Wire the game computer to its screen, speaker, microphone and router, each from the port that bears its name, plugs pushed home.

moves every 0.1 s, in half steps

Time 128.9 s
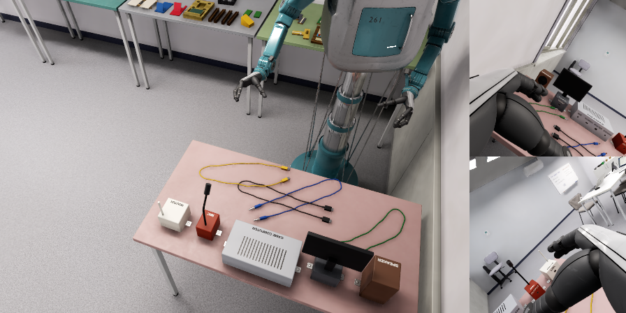C551 R516737531512517402401497487096t515488623i521606624m504606625e564688627 L656740505409530471470500595096t515512623i521394624m504394625e730703598

hold
B500498500
B500491498
B499482496
B499473495
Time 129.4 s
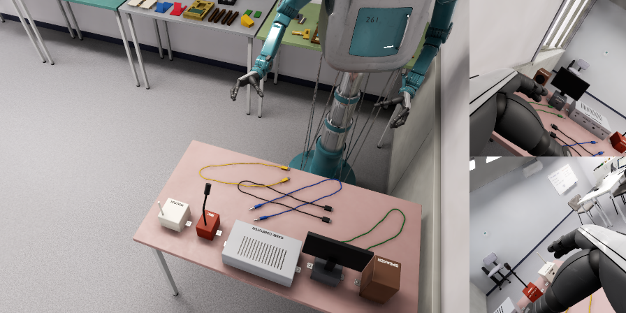C551 R511737532511517402401496488096t515488623i521606624m504606625e560688628 L651740505409530472471500596096t515512623i521394624m504394625e726703597

B499465494
B498458492
B498451491
B498445490
B498441489
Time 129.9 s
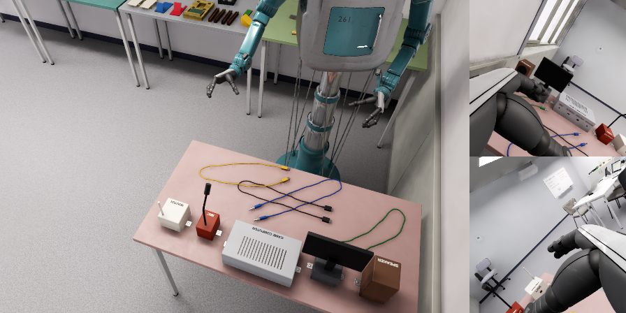C551 R483737538508517402400497492096t515488623i521606624m504606625e537688631 L622740506408530475474500597096t515512623i521394624m504394625e702703596

B497437488
B497434487
B497432487
B497431487
B497432487
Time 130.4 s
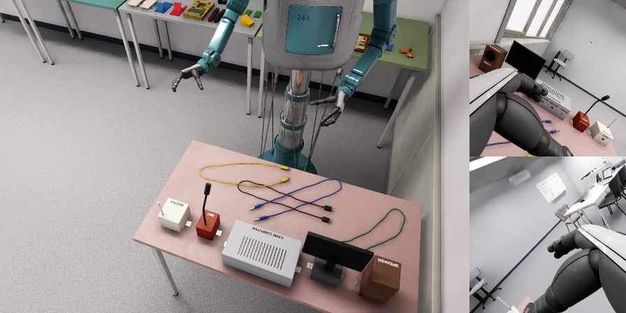C551 R443737548503517401400497496096t515488623i521606624m504606625e503688638 L580740509407530480479500598096t515512623i521394624m504394625e666703595

B497434487
B497437488
B498441489
B498446490
B498451491
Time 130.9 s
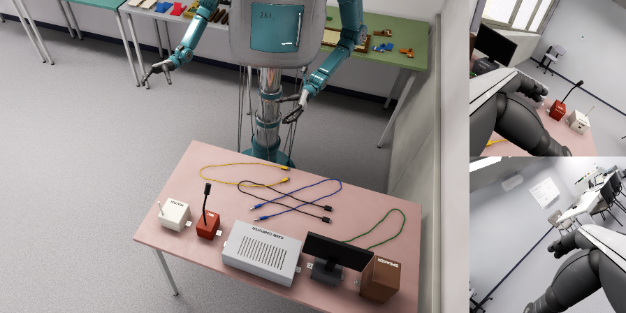C551 R408738558499517401400497501096t515488623i521606624m504606625e472688646 L544740513406530484483500599096t515512623i521394624m504394625e632703596

B498458492
B499466493
B499474495
B499482497
B500490498
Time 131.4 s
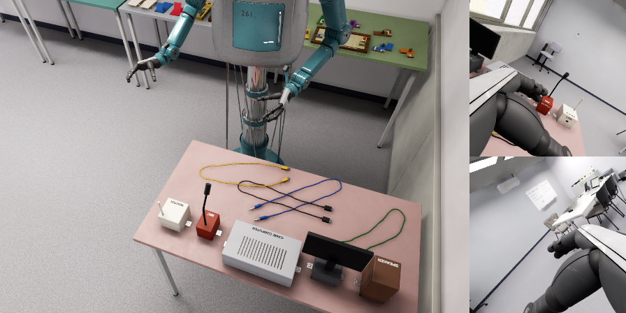C551 R392738564497517401400497503096t515488623i521606624m504606625e455688651 L527740516406530486485500599096t515512623i521394624m504394625e615703597

hold
hold
hold
hold
hold
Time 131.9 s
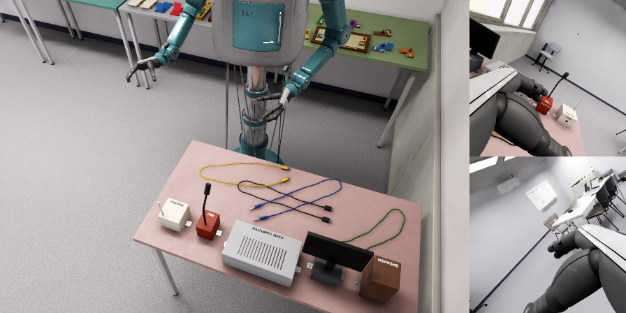C551 R393737564496517401400497503096t515488623i521606624m504606625e455688651 L527740516406530486485500599096t515512623i521394624m504394625e614703596

hold
Re483492504
Re465482508
Re454478509
Re451476506
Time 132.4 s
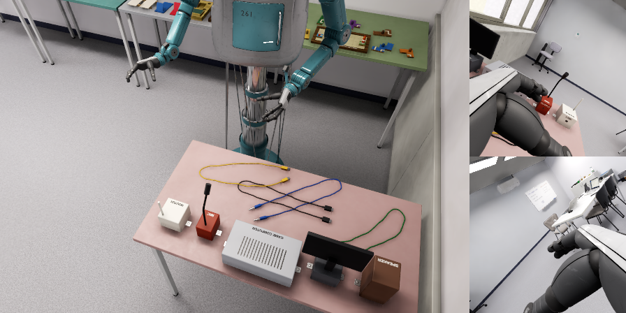C551 R393737564496517401400497503096t515488623i521606624m504606625e449685652 L527740516406530486485500599096t515512623i521394624m504394625e614703596

Re448476503
Rt500501501i500499501m500498500e447476499 Lt500499500i500501500m500502500
R508496492t500507501i500493501m500493500e468486498 L508490494t500493501i500507501m500507500
R519492480t500511501i500488501m500488500e498498500 L518478486t500489501i500512501m500512500
R533486467t500515501i500486501m500488500 L533464475t500485501i500514501m500512500
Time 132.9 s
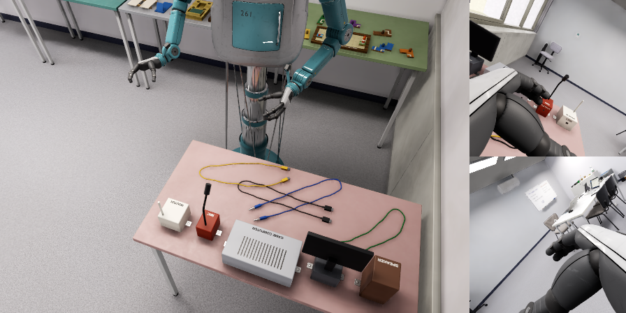C551 R395736561496517401400497503085t515497624i521596626m504597625e440680652 L530737514406530486485500599085t515503624i521404626m504403625e616702596

R545480454t500513500i500488500m500488500 L544450466t500487500i500512500m500512500
R556474442t500512500i500489500m500488500 L547444462t500488500i500511500m500512500
R565470432t500513500i500490500m500488500 L545446462t500487500i500511500m500512500
R570468429t500513500i500489500m500488500 L537456470t500487500i500511500m500512500
R570468429t500511500i500488500m500488500e561536478 L526468478t500489500i500512500m500512500
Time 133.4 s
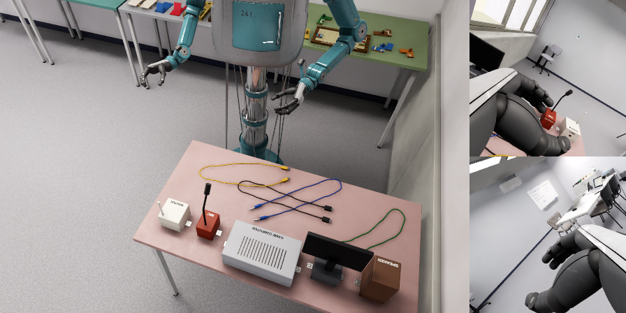C551 R411729545496517401400497503047t515517624i521578626m504579625e455688650 L541724505406531486485500599047t515483624i521422626m504422625e628697589

R563472438t500509500i500489500m500488500e533528477 L513484489t500491500i500507500m500511500
R553476447t500507500i500494500m500495500e505518481 L505494495t500498500i500506500m500505500
R537482460t500502500i500496500m500496500e487512484 Lt500498500m500504500
R526488471t500499500m500499500e480508489 Lm500501500
R514494485t500506498i500494498m500496499e485504494 Lt500491498i500506498m500504499
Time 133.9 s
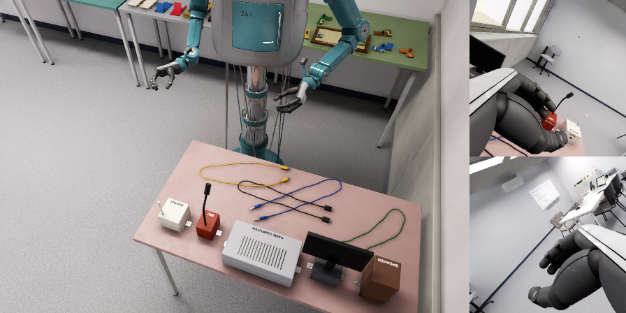C551 R423724533496517401400497503031t515523624i521568626m504570625e457693645 L542723504406530486485500599033t515478624i521430626m504430625e630696588

R505498495t500501500i500499500m500499500e492500498 Lt500498500i500501500m500501500
Rt500506499i500496499m500498499
R500500500t500498501i500503501m500500501
Rt500499500 Lt500501500m500499500
Rm500501500
Ri500501500 L500500498499500498500
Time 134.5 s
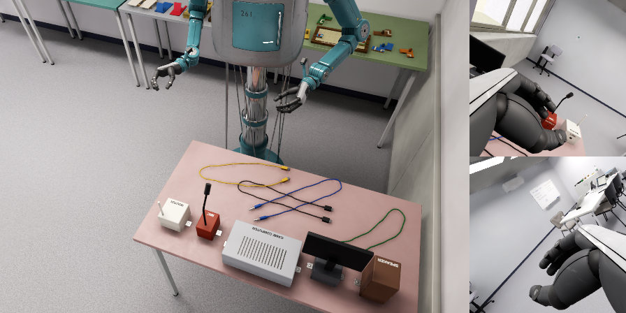C551 R423724533496517401400497503028t515525624i521568626m504568626e456693645 L542723504406530486485500599030t515476624i521431626m504431625e630695588

L502498490498500493500
L506498477493502486500
L511498464489504479500e506498468
L517498451485506469500e506498460
L523492442483508463500e508494451
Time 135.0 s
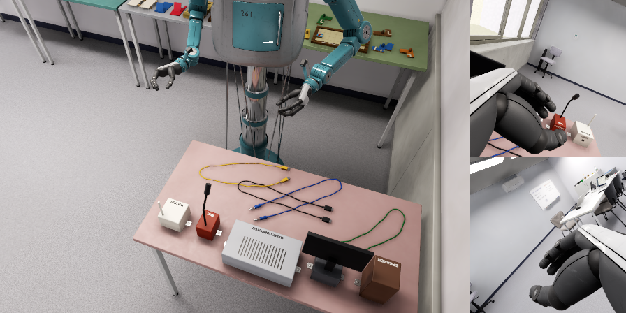C551 R423724533496517401400497503028t515525624i521568625m504569625e456693645 L544723497411544485489510599030t515476624i521431626m504431625e631695582

L527486435480512456500e510490443
L532478432478516449500e512486437
L537468429477520445500e513480431
L540458432476524442500e514474429
L545448437474528440500e514468429
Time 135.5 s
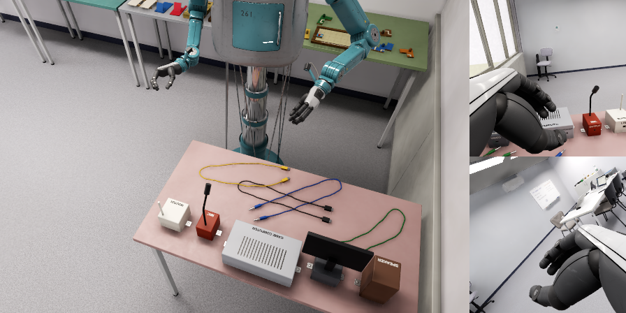C551 R423724533496517401400497503028t515525624i521568625m504569625e456693645 L554717479437577485514529595030t515476624i521431626m504431625e634691565

L549438444475534438500e513462431
L551428453474538440500e515456434
L551420463474544442500e515452440
L550416475475546444500e514448446
L549412486476546447500e514446452
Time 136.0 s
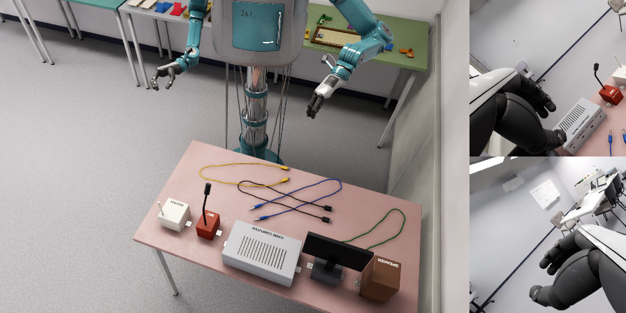C551 R423724533496517401400497503028t515525624i521568625m504569625e456693645 L569699467479596480562529573030t515476624i521431626m504431625e638679548

L549412494479548451500e514448460
L545416501480546456500e513452466
L539424508483544463500e511456474
L534432511485540469500e511460482
L531442510486534474500e508466485
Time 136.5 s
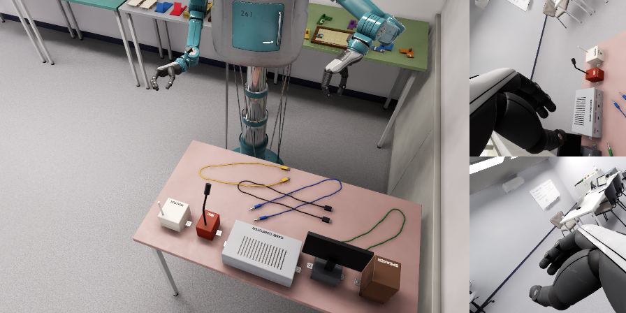C551 R423724533496517401400497503028t515525624i521568625m504569625e456693645 L581677468505594465592509537030t515476624i521431626m504431625e642666540

L522456510489526479500
L515470508493518486500
L509484504498510493500
L504494501
L500500500500500500500
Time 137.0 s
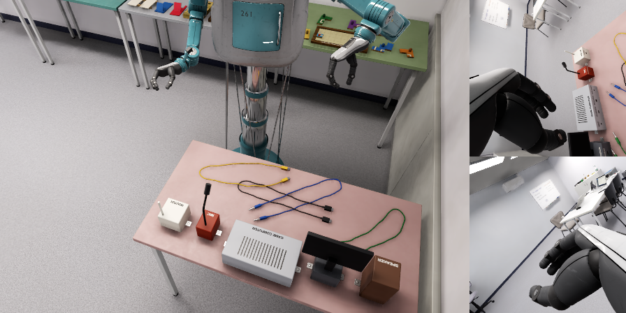C551 R423724533496517401400497503028t515525624i521568625m504569625e456693645 L585670469510591459597500523030t515476624i521431626m504431625e643662539

hold
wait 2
R503502497500498500500
R508504485500496500500
R515506473498492500500
R525508459499488498500e503518474 L500500500
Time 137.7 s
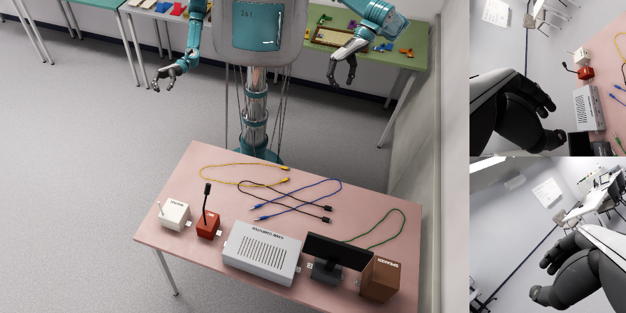C551 R425724530499516401400497500028t515525624i521568625m504569625e456695643 L585670469510591459597500523030t515476624i521431626m504431625e643662539

R534510447499484498500e506524467
R544510433498478500500e505530458
R553510421496474499500e501534449
R562506409496470499500e501534438
R573502399498466500500e502534428
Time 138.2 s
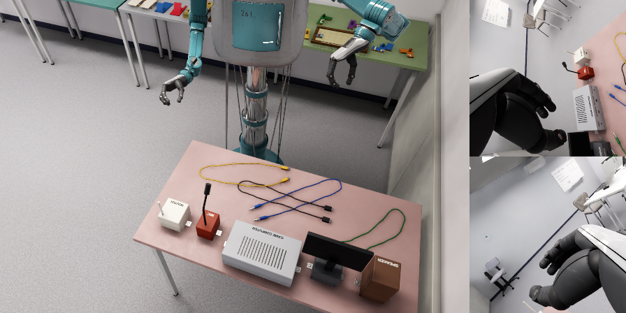C551 R438727511520513403402498480028t515525624i521568625m504569625e457703631 L585670469510591459597500523030t515476624i521431626m504431625e643662539

R583496391498462501500e500534419
R593490387495458505500e500532409
R601482385496454507500e500526401
R610476385498452510500e500518395
R617468387497450514500
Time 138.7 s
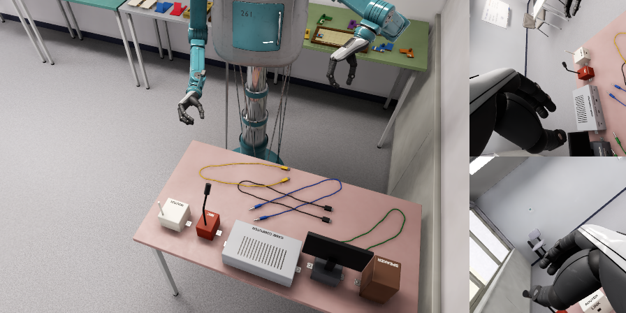C551 R465723482555512417417492444028t515525624i521568625m504569625e457710606 L585670469510591459597500523030t515476624i521431626m504431625e643662539

R620462392497448518500
R620456401498446522500
R619452413498446524500
R613452421499448529500
R602452431500450533500
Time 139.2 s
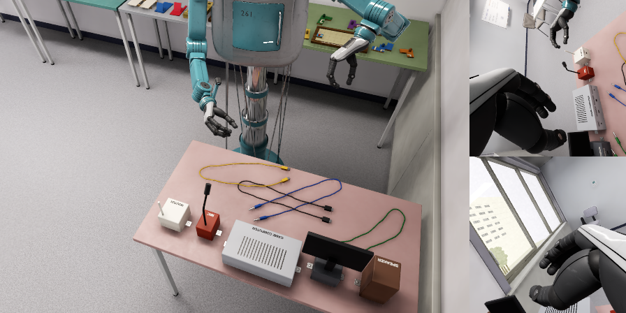C551 R498712458583525451455477413028t515525624i521568625m504569625e457707574 L585670469510591459597500523030t515476624i521431626m504431625e643662539

R591450441501454537500
R580450452502456540500e506444394
R566452459504460542500e509436401
R550456465504464542500e506430411
R535456470504470542500
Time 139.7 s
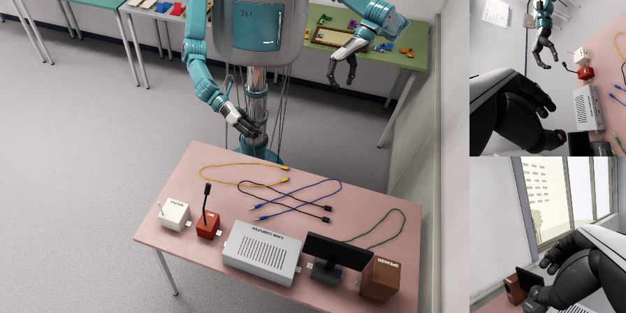C551 R518701447581556484501471404028t515525624i521568625m504569625e458691546 L585670469510591459597500523030t515476624i521431626m504431625e643662539

R521458474504474542500
R507458479504480542500
R498458483504484540500
R491460485503486536500
R487462486504490532500
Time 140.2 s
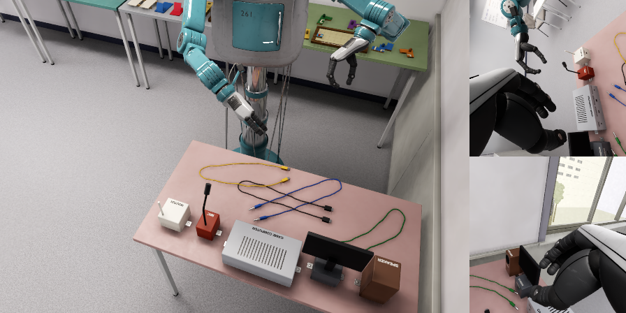C551 R519691442557582500528480406028t515525624i521568625m504569625e459672531 L585670469510591459597500523030t515476624i521431626m504431625e643662539

R486466490503494530500
R485468492502496525500
R485474494503496519500
R486480497502498515500
R492486498501498511500
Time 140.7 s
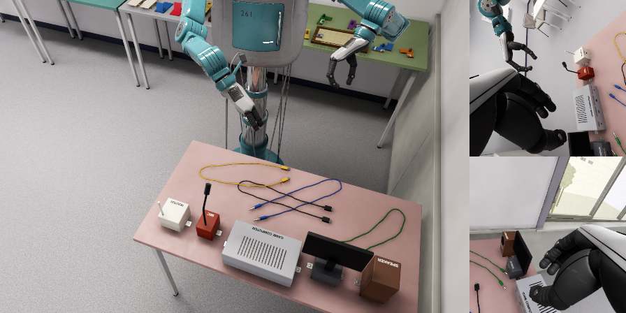C551 R514684441539592504536489407028t515525624i521568625m504569625e461660525 L585670469510591459597500523030t515476624i521431626m504431625e643662539

R496494499
hold
hold
L500502500
R500506500e504510501 L500506500e500506500
R500516500e506522501 L500514500e500514500
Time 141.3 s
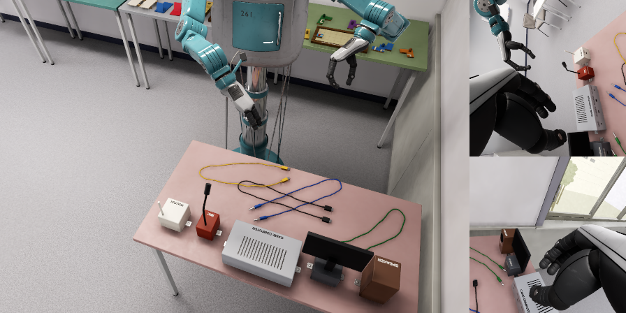C551 R514683440537593504536490407028t515525624i521568625m504569625e461659525 L585671469510591459597500523030t515476624i521431626m504431625e643662539

R500524500e506530501 L500524500e502522500
R500530498e504536499 L500532500e502528500
R500540500e502544499 L500540500e502536500
R500548500e502550500 L500546500e502542500
R500552500e502552500 L500552500e503544503
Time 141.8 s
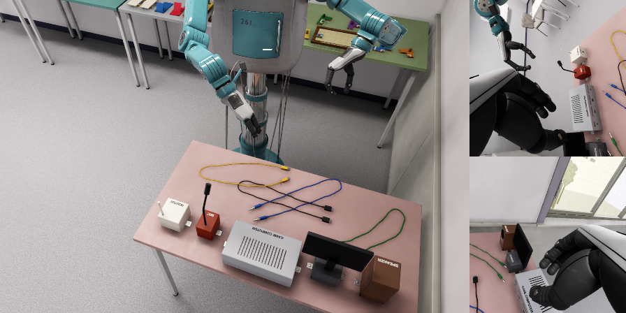C551 R514693440537593505536490407028t515525624i521568625m504569625e462670525 L585680469510591459597500523030t515476624i521431626m504431625e644671539

R500554500e504554501 L500554500e503544503
R500550500e502552500 L500550498e502542500
R500544500e500548500 L500544498e502542499
R500542500e500546498 L500542500e502540499
R500544500e500546498 L500542500e502540500
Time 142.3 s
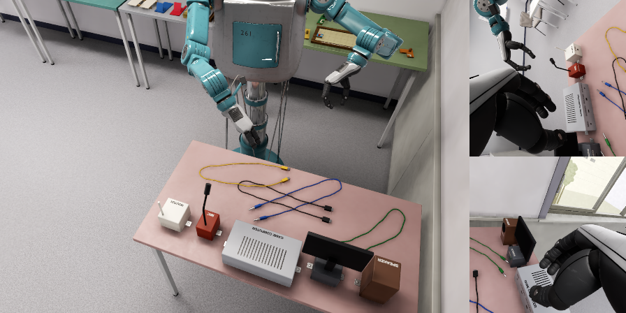C551 R514706440537593505536490407028t515525624i521568625m504569625e462683525 L585693469510591459597500523030t515476624i521431626m504431625e644682539

R500542500e500544498 L500540500e502538499
R500540500e500544498 L500538500e500538498
R500538500e500544498 L500538500e500538498
R500538500e499544498 L500540500e502538499
R500544500e499548498 L500544500e502538499
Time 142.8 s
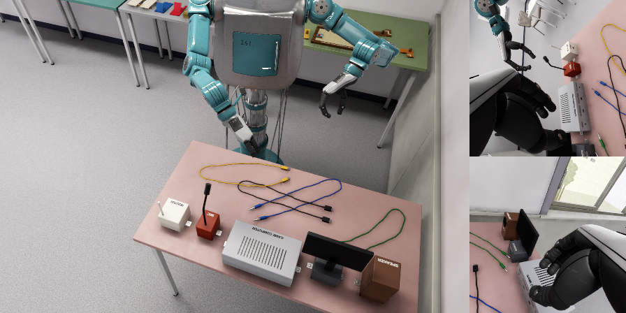C551 R514717440537593505536490407028t515525624i521568625m504569625e462695525 L585704469510591459597500523030t515476624i521431626m504431625e645693539

R500544500e499548498 L500542500e502540499
R500540498e499546498 L500540500e502538499
R499542498e499548498 L500542500e502540499
R500542500e499550498 L500542500e503540497
R500544500e499552498 L500544500e502540499
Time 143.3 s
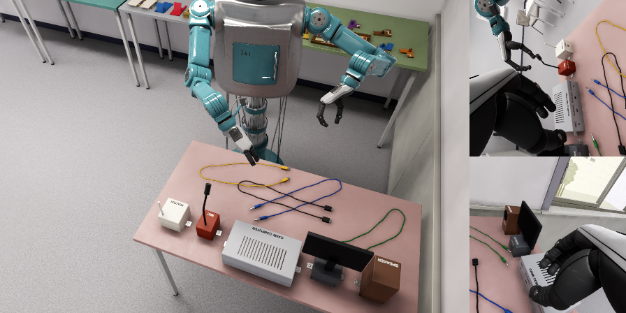C551 R514728440537593505536490407028t515525624i521568625m504569625e462708524 L585715469510591459597500523030t515476624i521431626m504431625e646703539

R500544500e499550498 L500544500e502540499
R500542500e499548498 L500542500e502540499
R500540500e499548496 L500540500e503538497
R500542500e497550495 L500542500e503538497
R500544500e497552495 L500544500e505538497
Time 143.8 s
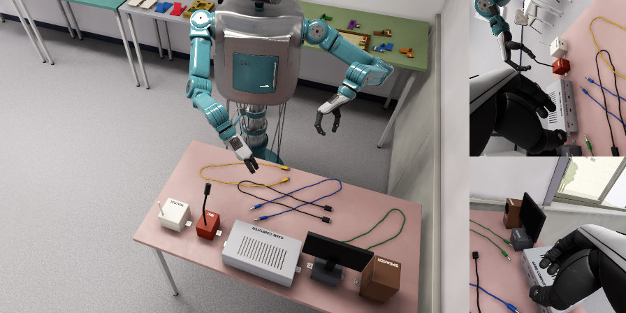C551 R514740440537593505536490407028t515525624i521568625m504569625e462722523 L585727469510591459597500523030t515476624i521431626m504431625e647714539

R500544500e497552495 L500544500e505540497
R500542500e497552495 L500542500e503540497
R500542500e497552495 L500542500e503538497
R500542500e499552496 L500542500e504536499
R500542500e499552496 L500542500e504534499
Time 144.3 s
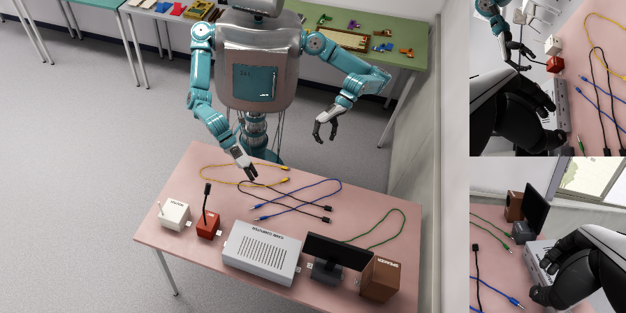C551 R514751440537593504536490407028t515525624i521568625m504569625e461736522 L585738469510591459597500523030t515476624i521431626m504431625e648724538

R500536500e498550493 L500538500e505534497
R500530500e496548491 L500530500e503534495
R500520500e498536493 L502520500e503524495
R500510502e501520496 L500512502
R501502502 L500504502
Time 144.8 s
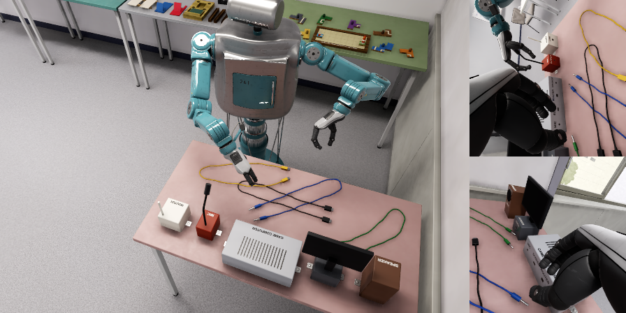C551 R514758440537593505536490407028t515525624i521568625m504569625e460746520 L585745469510591459597500523030t515476624i521431626m504431625e649731538

hold
hold
hold
hold
R500502500 L500502500
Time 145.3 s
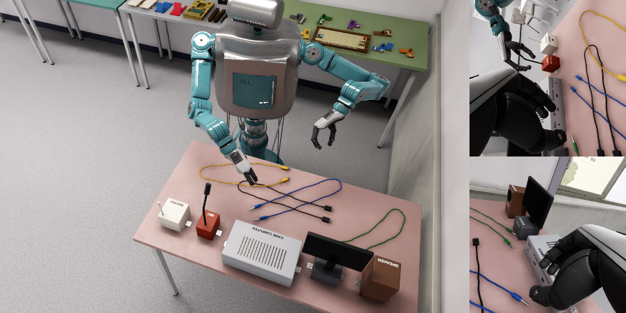C551 R514758440537593505536490407028t515525624i521568625m504569625e461746520 L585745469510591459597500523030t515476624i521431626m504431625e649731538

R500510500e500510500 L500510500e502504500
R499524498e500526498 L500522500e504514501
R499538498e499542496 L500536498e504526499
R500546498e499552496 L500546498e506532500
R500556500e499558496 L500556498e508534502
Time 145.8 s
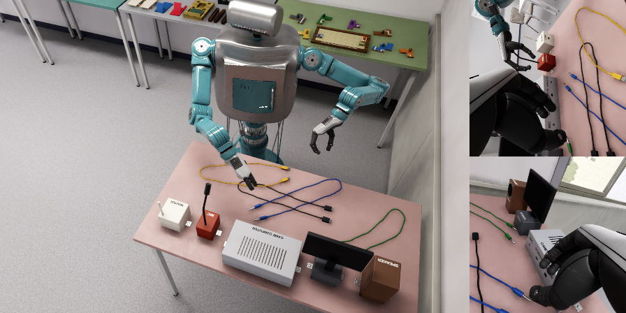C551 R514767440537593505536490407028t515525624i521568625m504569625e461754520 L585754469510591459597500523030t515476624i521431626m504431625e650736538

R500554500e499558496 L500554500e508532502
R498548500e498554493 L500546500e506530500
R500542500e496550493 L500542500502500500500e505530497
R500540500502500500500e496548491 L500538498e505528497
R500540500e498550491 L500540500e507526498
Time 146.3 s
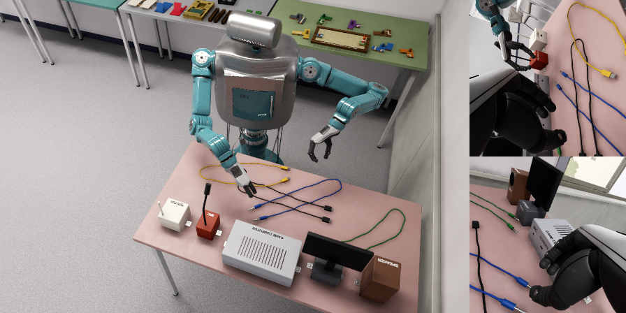C551 R514779440536593505536491407028t515525624i521568625m504569625e460768518 L585766469510591460597500523030t515476624i521431626m504431625e652744538

R500542498e498554491 L500542500e508526500
R502544500e496556493 L500546500e508524502
R500542500e496556493 L500544500e508522502
R500542500e496554491 L500542500e508522502
R500542500e496556491 L500542500e506526501
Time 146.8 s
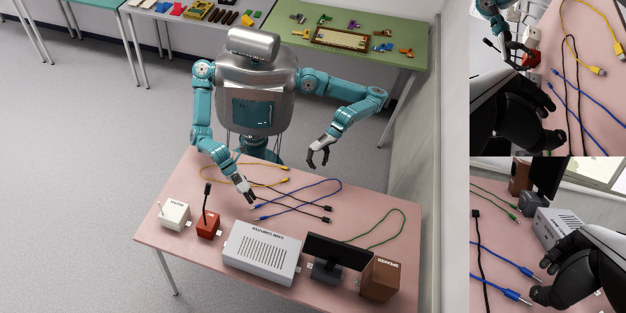C551 R514790440536593505536491407028t515525624i521568625m504569625e459783516 L585777469510591460597500523030t515476624i521431626m504431625e654751539

R500544500e496556491 L500542502e500546498
R500538500e496554491 L500540502e496568493
R500530502498500500500e495550488 L500532500498500500500e495572488
R500518502e497536489 L502518500e494554490
R500504502e498516493 L501506502e497528495
